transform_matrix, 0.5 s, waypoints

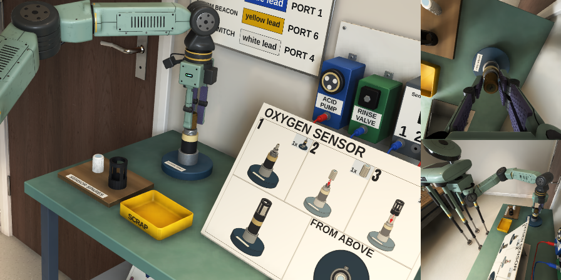R 826 0 139, 0 0 -100, 95 30 0, 32. Base. Camera -187 -857 688, 72 56 -41, 65 -75 11
matrix: -0.302 0.953 -0.002 0.826 0.953 0.302 -0.001 0.000 0.000 -0.002 -1.000 0.139; gripper: 0.032
base: 0.000 0.000 0.000

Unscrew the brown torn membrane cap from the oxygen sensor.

matrix: 0.641 0.767 -0.003 0.826 0.767 -0.641 0.001 0.000 -0.001 -0.003 -1.000 0.141
